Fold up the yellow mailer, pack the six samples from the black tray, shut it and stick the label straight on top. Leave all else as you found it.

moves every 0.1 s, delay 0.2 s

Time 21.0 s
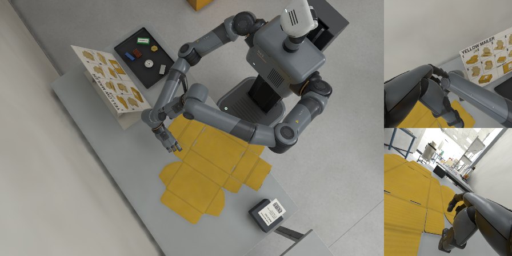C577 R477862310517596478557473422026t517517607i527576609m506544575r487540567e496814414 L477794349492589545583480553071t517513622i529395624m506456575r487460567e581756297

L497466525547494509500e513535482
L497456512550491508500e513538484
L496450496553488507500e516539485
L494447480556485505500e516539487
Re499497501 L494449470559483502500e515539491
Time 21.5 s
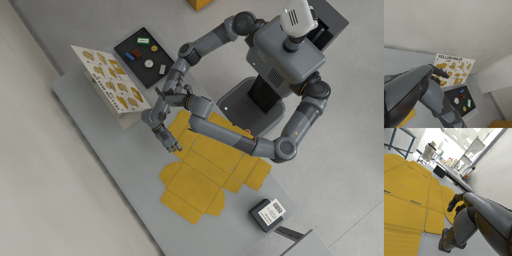C577 R477862310517596478557473422026t517517607i527576609m506544575r487540567e496814414 L474775364475524594583455534071t517513622i529395624m506456575r487460567e587774289

L495455466563483497500e513537495
L496462467567486490500
L497471466573491484500
L499478458577497481500
L502487444580500480500
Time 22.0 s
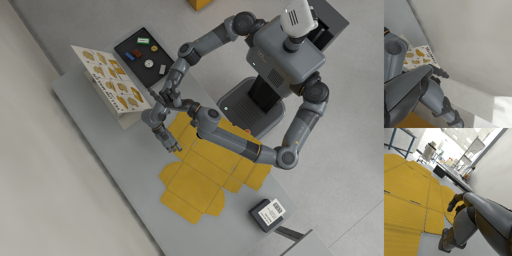C577 R477862310517596478557473422026t517517607i527576609m506544575r487540567e496813414 L470748346446434552572432489071t517513622i529395624m506456575r487460567e592790287

L506498426584501481500
L511513415585500482500
L515530414582498483500
L520542423580498485500
L525550437577499486500
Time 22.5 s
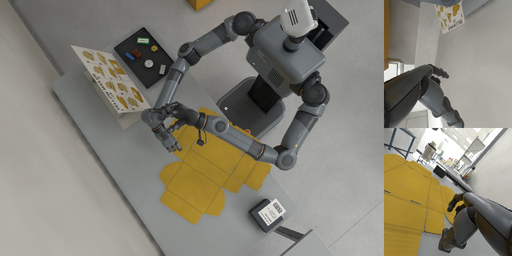C577 R477862310517596478557473422026t517517607i527576609m506544575r487540567e496813414 L472749306421462452555493417071t517513622i529395624m506456575r487460567e600806288

L528553453572499487500e522531509
L533553464567499487500e522530511
L537554470560498487500e525527510
L543556471549497485500e528523509
L550560469536497482500e532520509
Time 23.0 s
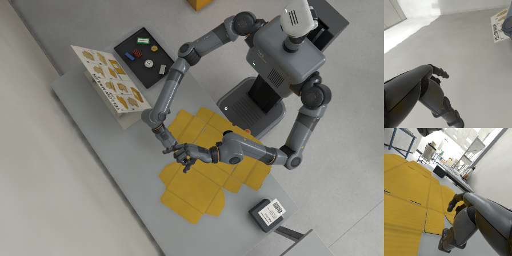C577 R477862310517596478557472422026t517517607i527576609m506544575r487540567e496813414 L487780279425556464566567467071t517513622i529395624m506456575r487460567e613822292

L558563467521500480500e534516509
L564564467510503479500e536514509
L566558473503506480500e535510508
L564549480501509483500e532506507
L559540487500510486500e529504507
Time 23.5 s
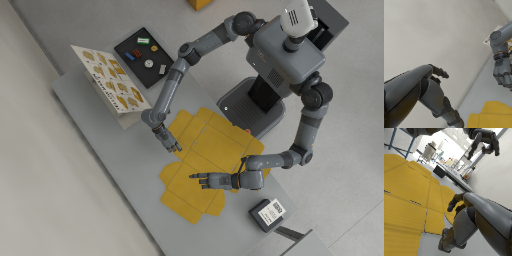C577 R477862310517596478557473422026t517517607i527576609m506544575r487540567e496813414 L518815264451587498587549498071t517513622i529395624m506456575r487460567e631832298

L552532492499510489500e525502507
L543523495499509491500e520501505
L535517497499508493500e515500504
L526512499499507496500
L517507499499505497500
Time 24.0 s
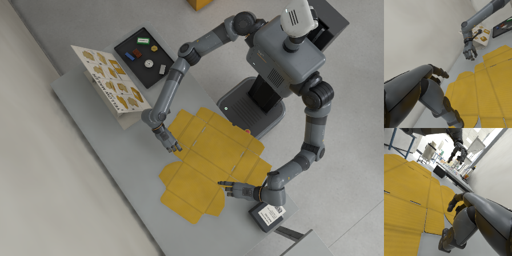C577 R477862310517596478557473422026t517517607i527576609m506544575r487540567e496813414 L547833259470595505594531483071t517513622i529395624m506456575r487460567e644834302

L508503499
hold
L500500500
hold
hold
L501518499t500495501i499510501
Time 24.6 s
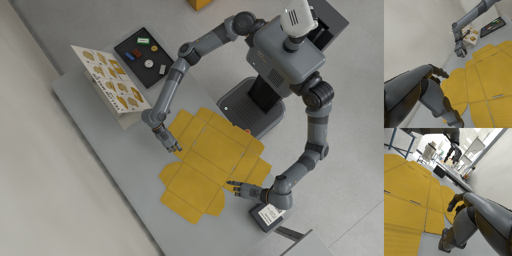C577 R477862310517596478557473422026t517517607i527576609m506544575r487540567e496813414 L554836259473596506593527477071t517513622i529395624m506456575r487460567e647833302

L503536498t500490502i499515501
L504544498t500489501i499515496
L504542497t500489499i499513489
L504541498t500489494i499513486
L503538499t500487486i500507491
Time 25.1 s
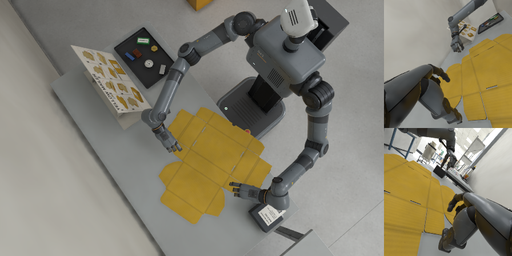C577 R477862310517596478557473422026t517517607i527576609m506544575r487540567e496813414 L555853258473596507593528477048t517500623i527415619m506456575r487460567e649837308

L501535499t500488486i500503495
L500529500t500493496i500501499m500500499
L500517500t500492502i499511496m500500497r500499498
Lt500498497i500501499m500501500r500499500
Lt500494496i499506498m500500499r500500499
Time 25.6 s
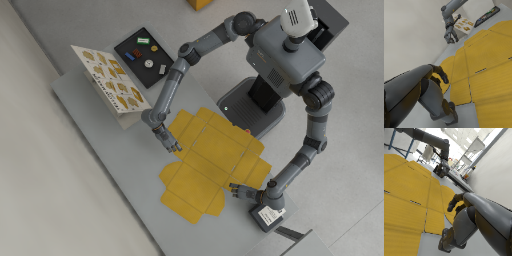C577 R477862310517596478557473422026t517517607i527576609m506544575r487540567e496813414 L555869258473596507593528477026t517483612i526426609m506456574r487460566e649840312

Lt500502496i501495501m500500501r500500501
hold
Lr500500501
R502508500 L500503502
R506522500 L500508504
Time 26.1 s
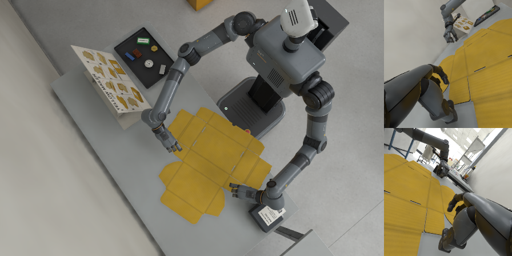C577 R477862310517596478557473422026t517517607i527576609m506544575r487540567e496813414 L555869258473596507593528477026t517483608i527424609m506456574r487459566e648840312

R507529500 L501512504
R505526499 L501512503
R501520499 L500511502
R500515500 L500509501
R500510501 L501507500
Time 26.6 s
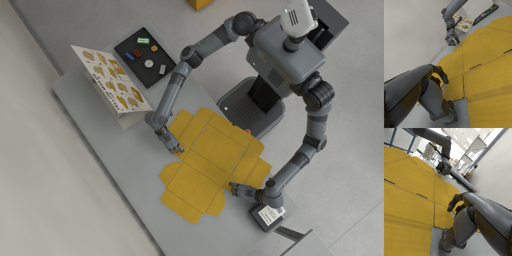C577 R479874310517596478557472422026t517517607i527576609m506544575r487540567e499817412 L556874259473596507593528477027t517483608i527424609m506456574r487460566e649841314

Rt500499501
R500509500
hold
R500509500499500499500t500498501 Lt501502501
L500504499501500500500t501503501
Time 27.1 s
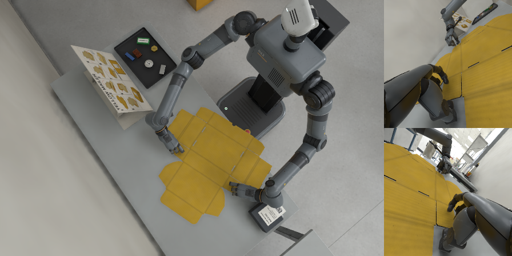C577 R479874310515597479557474422026t517518607i527576609m506544575r487540567e499817411 L556875259473596506593528477025t517482607i527424609m506456574r487460567e649841314

Rt500497502
R501507499 L498503500
R504503498 L495501502
R507502496t500497502 L492500504t501503501
R510502494 L491501506
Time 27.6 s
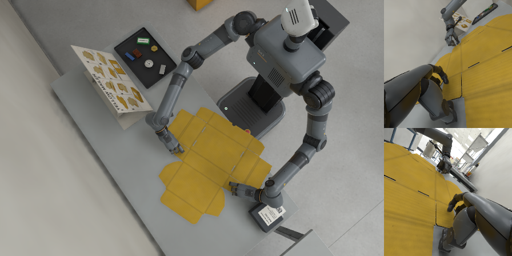C577 R480874309515597479557474422027t517516607i527576609m506544575r487540567e499817411 L555875260474596506593527477027t517484607i527424609m506456574r487460567e648841313

R509500494 L492498505
R507495496 L494493504
R506493497t502502500 L495491503t502498499
Lt502496498
R504497498t503505498 Lt502495498
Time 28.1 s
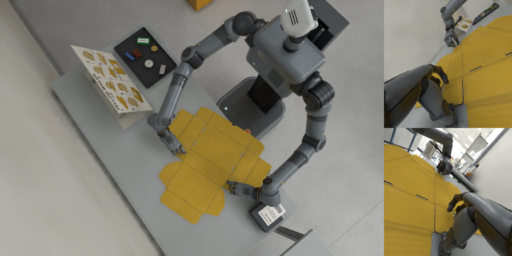C577 R482872308515596479557474422032t516512610i527576609m506544575r487540567e499818412 L553873261474596506594527477031t516488609i527424609m506456574r487460567e648841313

Rt503506497 Lt502494498
Lt503494498
Rt503507496 Lt503494497
R506493496496500497500t503507496 L495493504501500504500t503494497
R507483495492500494500t504507496 L494483505503500510500t503494497
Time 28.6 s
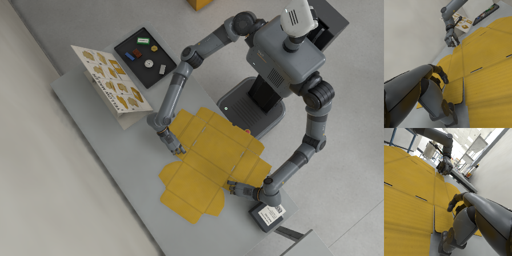C577 R481872308515596478557473422030t516514609i527576609m506544575r487540567e499817413 L553872261474596506594527477029t516486608i527424609m506456574r487460567e648841313

R510478494488500491500t504507497 L492479507504500515500
R513480493486500489500t504506497e502507507 L491482508504500517500t504494497e494510514
R513486492486500488500t503504498 L490487508505500518500t504496498
R513490491486499488500 L491491507506500518500t504499500
R513492492485500488500t502499501 L492493506506500518500
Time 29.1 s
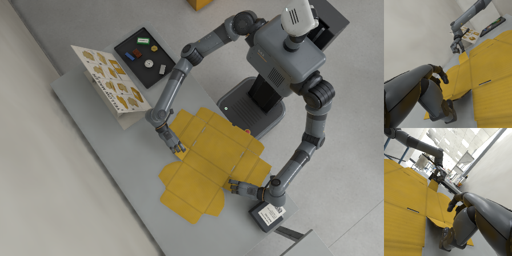C577 R484861307528587460552451430022t518521605i527576609m506544575r487540567e499819416 L551861263451587511584550479022t517479605i527424609m506456574r487460567e647844318

R513492493485500488500t502497502 L491492507505500518500t503503502
R515493491485500489500t501495502 L488492510504500517500t502504502
R518493489487501490500t501494503 L484493512504499515500t501504502
R520497487493504494500t500493503 L481496513503496509500t501506503
R519497484500509500500t499495502 L479498511500491500500t500505502
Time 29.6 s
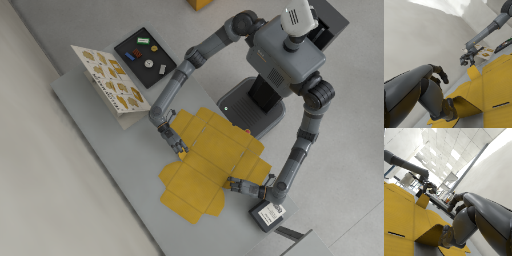C577 R491854302543567440539426446024t519520606i527576609m506544575r487540567e505826415 L545854267428567518565574484024t519480606i527424609m506456574r487460567e643849325

R514497490503509502500 L484497509499491496500
Rt499498501 Lt499501501
R502499500t499500500 Lt499500500
R500501499
Rt499501500 Lt499499499
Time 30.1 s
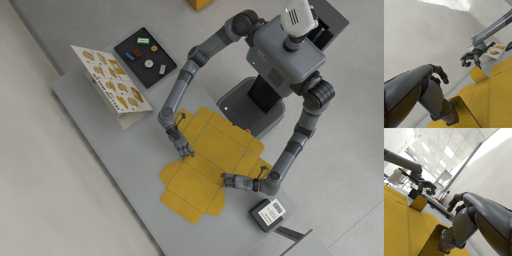C577 R496853298537568437534427441029t518514608i527576609m506544575r487540567e507830420 L538854271427568510567573491029t519485609i527424609m506456574r487460567e642850330

Rt499501500
Rt499501500 Lt499499500
R500499501 Lt499499500
Rt500501499
Rt500501499
Rt501501499 L500499501t500499500
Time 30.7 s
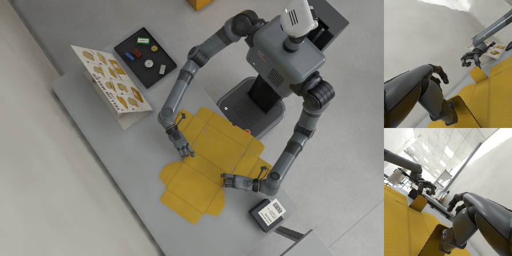C577 R496853298537568437534427441028t517516608i527576609m506544575r487540567e507830420 L538854271427568510567574491027t517484608i527424609m506456574r487460567e642850330

Rt501501500
R502501499502501501500 L498501501500499498500
R506504494506505503500e494496507 L492505504500495493500
R511507490510509505500 L485507507499492489500
R512509488512510506500 L482509508499490487500t501500499
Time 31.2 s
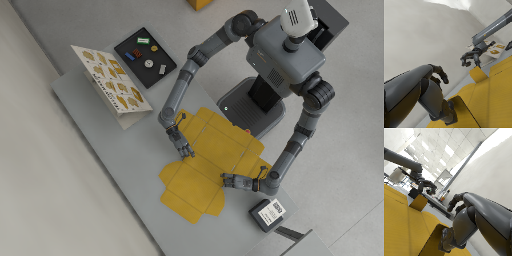C577 R497854297534571439534430437026t517517607i527576609m506544575r487540567e506830421 L537855271430571508571570493027t517483608i527424609m506456574r487460567e642851331

R512511489513511506500 L483510507500489486500
R510513490513511505500 L486512505500489487500
R509514491512511504500 L488513504500489487500
R507515492512512504500 L490515503501488487500
R506516493511512504500 L491516503502488488500e489502505
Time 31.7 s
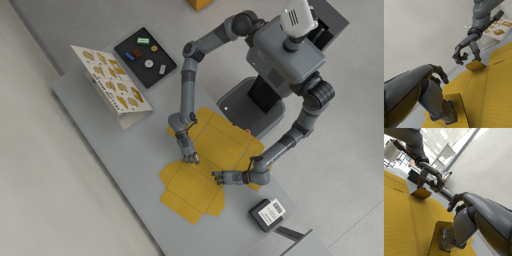C577 R502861292515587453525451417026t517517607i527576609m506544575r487540567e500823422 L529861274450587496586550508026t517483607i527424609m506456574r487460567e638852333

R506517493511511503500 L492517502502489489500t500501501e493500500
R504517494510509502500t500499501 L494517501502491490500e492500499
R503518495509506502500 L494517502502494491500e495499495
R502514497507502501500 L495512502501498493500e500497488
R501502500505496501500 L498501501501505496500e504495482
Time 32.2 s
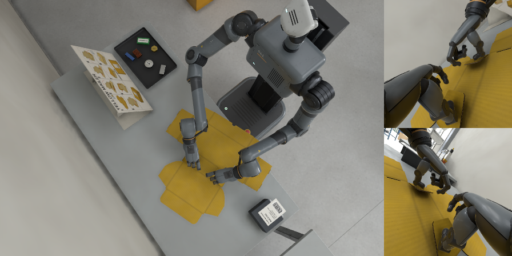C577 R504870289504595469511469406027t517517608i527576609m506544575r487540567e505827416 L526870275470595492592531525027t517483608i527424609m506456574r487460567e634852333

R500492502503490501500 L501490501500511498500
R498486503502487501500 L503485501500513498500
R498484504501487500500 L504485500500513498500
R496483504501489500500t500500499 L505484498501511499500
R493484506501492500500 L508484496501508499500
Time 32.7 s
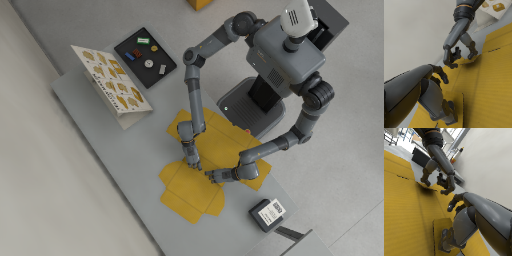C577 R504866290507597476528475407027t517516608i527576609m506544575r487540567e500819413 L527867276475597497596525509027t517484608i527424609m506456574r487460567e636848322

R489484508 L512484493
R487484510 L514484491
R486484510 L514485491
R488485509501499500500 L513485492500501500500
R491486506 L509486495
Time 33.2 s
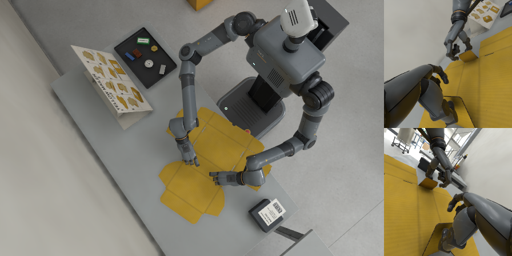C577 R499858294508597477534476409027t517517607i527576609m506544575r487540567e496815415 L533858272476597500597524502027t517484608i527424609m506456574r487460567e639845317

R496488503500498501500 L505488498499502499500
R498491503500495502500 L503490499498504498500
R499493503501492503500 L503493500497507497500
R499496504502490505500 L504496501496510496500
R500498505503488507500 L505498501495513496500
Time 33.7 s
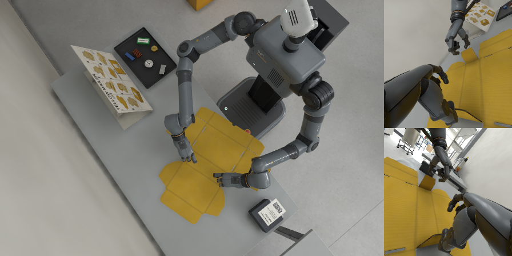C577 R496852297507597479542478412027t517517607i527576609m506544575r487540567e494811416 L537853270478598498597522495027t517484608i527424609m506456574r487460567e641843312

R500499506503486508500 L505499502494515495500
R500499506502485507500 L505500503494515495500
R500500505502487506500 L505500502494513495500
R500500505502488506500 L504500502495512496500e497494492
R500500505502488506500 L504501503496511496500
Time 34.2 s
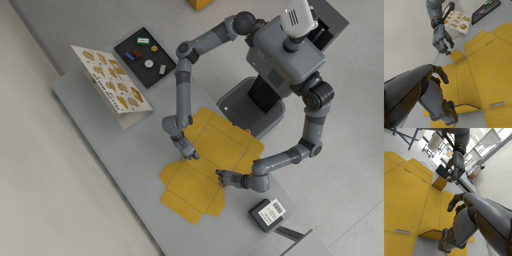C577 R496851300499599483564488424027t517517607i527576609m506544575r487540567e494808412 L540852271485599492594512468027t517484608i527424609m506456574r487460567e641838306

R500500505502489506500 L504500502495511496500
R500500505502489506500 L504500502495511496500
R500501504502490506500e498490494 L504500502496510496500
R500500502501494503500e498492496 L502500501498506497500
R500499501501498501500 L500500500499502499500
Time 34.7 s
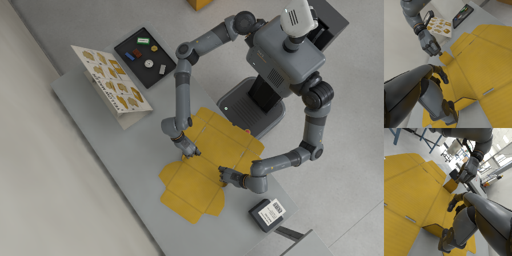C577 R495852303491598485580498440027t517517607i527576609m506544575r487540567e493804409 L542852272490599486586502449027t517484608i527424609m506456574r487460567e641834302

R500500501
hold
hold
L501500500t500499500
R500503499t500505500i500495500 L502503500t500494500i500505501
R500506498 L503506500
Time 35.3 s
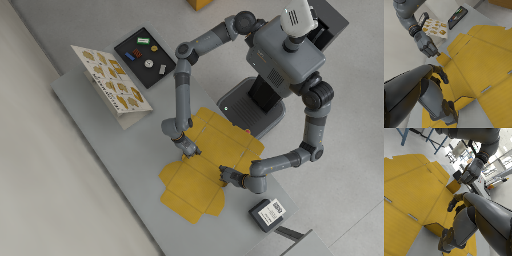C577 R495852303490599486581500441027t517517607i527576609m506544575r487540567e493803409 L543852272490598486585501447027t517484608i527424609m506456574r487460567e640834301

R500509499i500495500 L502509500i500505500
R500510499t500502500i500496500 L501510499i500505500
R500511500t500502500i500496500 L500511500t500499500i500505500
R500511500t500502500i500496500 L500511500t500498500i500505500
R500512501t500503500i500496500 L500512500t500497500i500505500
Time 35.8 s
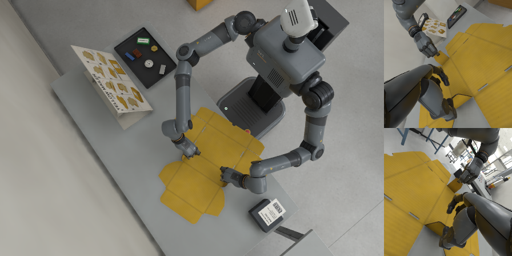C577 R495856302490599486581500441018t518522607i526569608m506544575r487540567e494805408 L543857272490599486585501447017t518478608i526432609m506456574r487460567e642835303

R500511500t500503500i500496500 L500511500t500496500i500505500
R500506500t500503500i500496500 L500506500t500496500i500505500
Rt500503500i500496500 Lt500496500i500505500
Rt500503500i500496500 Li500505500
Rt500504500i500496500 Lt500497499i500506499
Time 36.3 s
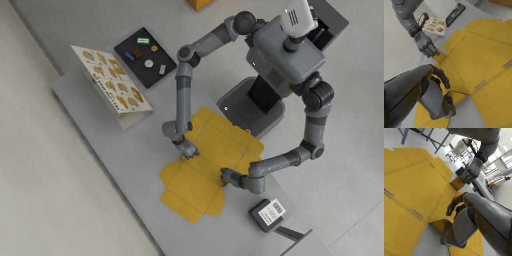C577 R495861302490599486581500441010t518527607i525562608m506544575r487540567e495807408 L543861272490599486585501447008t518472608i525440609m506456574r487460567e642836304

R500500500i500496500 Lt500497499i500506499
Rt500503500i500496500 L500500500t500496500i500505500
Rt500503500i500496500 Lt500496500i500504500
Rt500504500i500496500 Lt500496500
Rt500504500i500495500 Lt500495500
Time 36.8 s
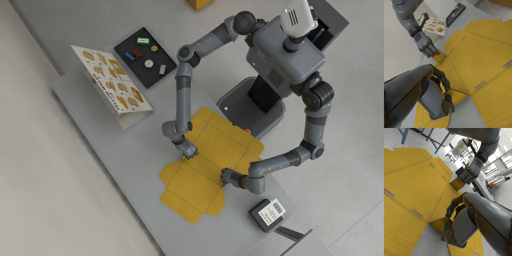C577 R495861302490599486581500441002t518531608i525556609m506544575r487540567e495807408 L543861272490599486585501447000t518467608i524448609m506456574r487460567e642836304

Rt500504500i500496500 Lt500498499i500502499
Rt500500499i500500499 Lt500495497i499505496m500500498r500500498
Rt500502498i500499498m500500499r500500499 Lt501492495i499509494m500500497r500500497
Rt501507496i500495496m500500497r500500497 Lt501491495i499509494m500500497r500500497
Rt501510495i499492495 Lt501490495i499510494m500500497r500500497
Rt501509496m500500497r500500497 Lm500500497r500500497
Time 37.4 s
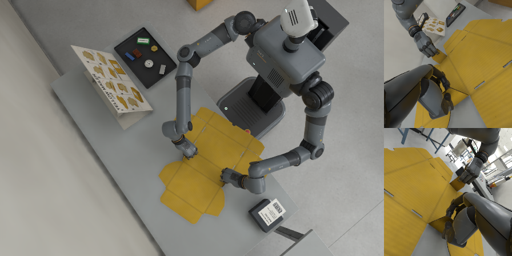C577 R495861302490599486581500441000t518535607i524552607m506544575r487540566e495807408 L543861272490599486585501447000t517464607i524450608m506456572r487459564e642836304

R499500502t501509496i499492496m500500497r500500497 L498500502m500500497r500500497
R491499511500502500500m500500497r500500497 L487499506500503500500m500500497r500500497
R482498522500505500500t501510496m500500497r500500497 L474498511500506500500
R473499532500508500500i499492495m500500497r500500497 L463499517500509500500t502490495m500500497r500499497
R469500537500510500500 L457499521500510500500
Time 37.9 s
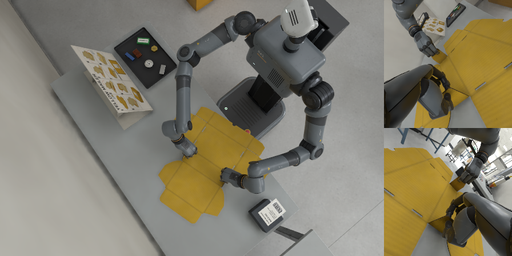C577 R493860305490599486579500439000t518536607i524551608m506544569r487540561e493807413 L540861273490599486584501445000t517465607i524450608m506456567r487459560e638836303

R468500540500510500500m500500497r500501498 L453499523500511500500
R468500541500510500500 L452499524500511500500m500499498r500499499e455494499
R469500540500510500500m500500497r500501499 L453500524500511501500e455493502
R471500537500510500500 L455500523500511501500e458491502
R476499532500509500500m500501499r500501499 L461499520499509500500
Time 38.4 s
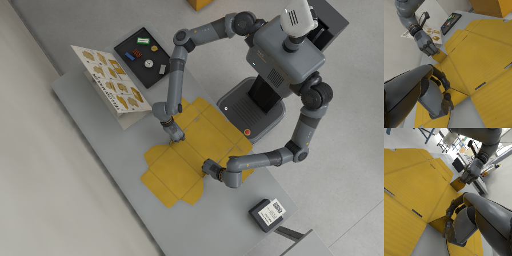C577 R476860326487598488566499425000t518536607i524551608m506544565r487541558e490807435 L516861285488599489572501430000t517464607i524450608m506455564r487458557e615833301

R482499525501506500500e499493521 L469499516499507500500
R489499515501503500500 L482499509500504501500
L495500503
hold
hold
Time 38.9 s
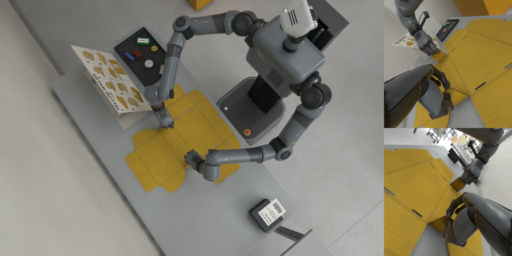C577 R466860339486598490556499417000t518536607i524551608m506545564r486542557e490805445 L499861294486599490562500422000t517464607i524450608m506455564r486458557e602829302

R500500500500500500500
R500500501t501505497i500495497 Lt501494498i500505497
Rt500501500i500499500 Lt500499500i500501500
Rt500499500i500501500 L500500500500501500500t500501500i500499500
Rt500498500i500502500 Lt500502500i500498500
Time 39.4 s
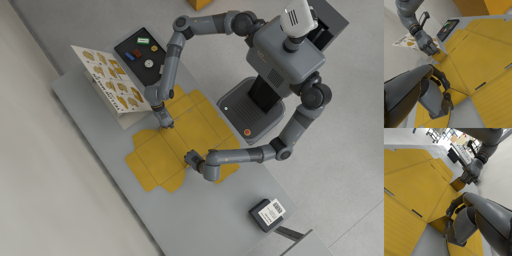C577 R466860339486598490556499417000t518536607i524551608m506545564r486542557e490805445 L500861293486598490562501422000t517465607i524450608m506455564r486458557e602829302

Rt500498500i500502500 Lt500502500i500498500
Rt500497500i500503500 Lt500503500i500497500
Rt500493500i501510500m500499504r500499503 Lt500508501i501489500m500501504r500501503
Rt500488501i502515500m500499507r500498506 Lt500511500i501484500m500501507r500502506
Rt500485501i502518501m500499507r500498506 Lt501513499i502482500m500501507r500502506
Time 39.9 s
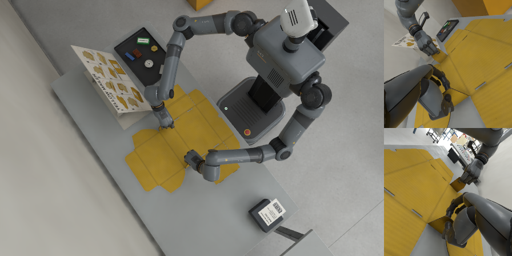C577 R466860339486598490556499417001t518532608i525555608m506545564r486542557e490805445 L500861293486599490562501421001t517468608i525446609m506455564r486458557e602829302

Ri501513501m500500506r500499506 Lt500511501i501486500m500500506r500501506
Rt500495499m500500504r500500504 Lt500507500m500500504r500500504
Ri500503500m500500503r500500503 Lt499502500m500500503r500500503
Lt500500499
hold
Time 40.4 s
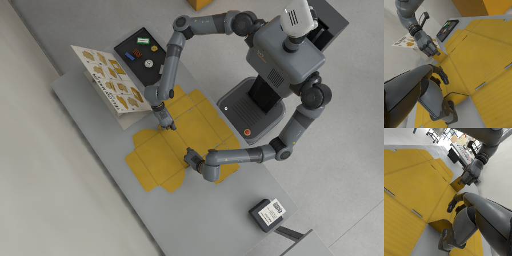C577 R466860339486598490556499417026t518517608i527575609m506544574r487540566e490805445 L500861293486599490562501421027t517484608i527424609m506456574r487460566e602829302

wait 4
R500495501 L500494500
R500484501 L500483500
R500474500 L500474501
R501471500 L501471501
R501477499 L501477500
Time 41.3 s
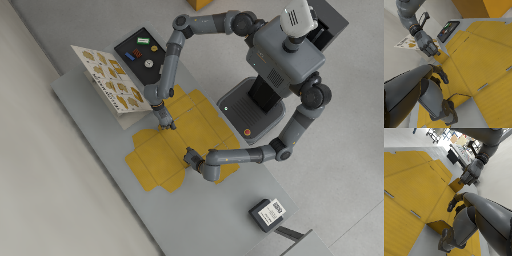C577 R466854339486598490556499417026t518517608i527576609m506544575r487540566e489802445 L499855294486598490562501421027t517484607i527424609m506456574r487460566e602827301

R500489500 L500488499
hold
hold
hold
hold
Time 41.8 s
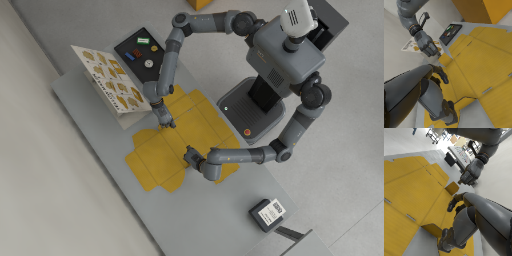C577 R466848339486598490556499417026t518517608i527576609m506544575r487540566e488800446 L500849293486598490562501421027t517484607i527424609m506456574r487460566e601825299

hold
B491500496
B476500487
B464501479
B460501475
R503496505 L504496505 B466501480
B481500490
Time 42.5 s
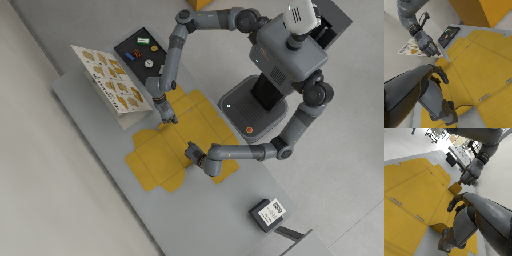C577 R471849352486599491553500415026t518517608i527576609m506544575r487540567e501800460 L503849304486599491558501419027t517484607i527424609m506456574r487460566e606825308

hold
hold
hold
R503497502
hold
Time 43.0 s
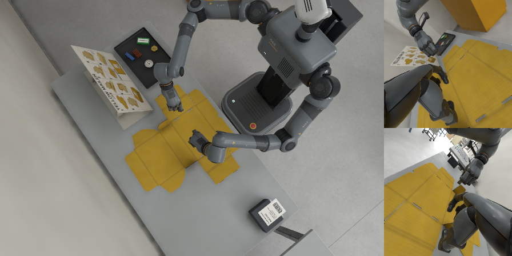C577 R475849359486599491550499414026t518517608i527576609m506544575r487540567e506800465 L505850312486599491556501417027t517484607i527424609m506456574r487460566e608825311

hold
hold
hold
hold
R513500507498504497500 L518500502504494501500
